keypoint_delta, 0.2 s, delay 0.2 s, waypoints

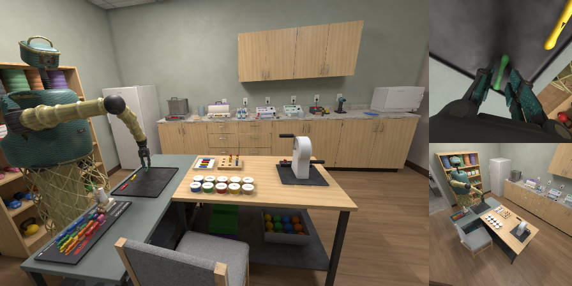R -633 662 1417, 0 100 0, -99 0 -11, 31. Base. Camera 712, -2 33 94, 100 6 0

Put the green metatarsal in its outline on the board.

R499535498499500501499500500 B500500500
